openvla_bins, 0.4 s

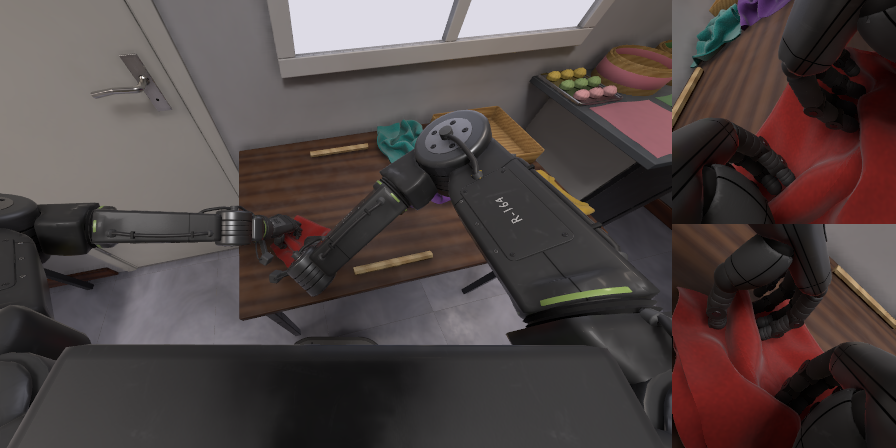R -60 94 604, 0 52 85, -5 -85 52, 37, tips 13 16 104, 18 65 105, 3 68 105, -10 61 103, -23 62 92. L -130 48 633, 0 52 85, -68 62 -38, 32, tips 13 -19 104, 18 -62 105, 4 -65 105, -10 -58 102, -23 -60 92. Base. Head 0 58. Camera 1336, 0 -53 -85

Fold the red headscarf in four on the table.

128 124 121 128 128 128 119 128 128 128 128 128 128 128 128 128 128 128 128 128 128 128 128 125 122 128 128 128 103 128 128 128 128 128 128 128 128 128 128 128 128 128 128 128 128 128 128 128 128
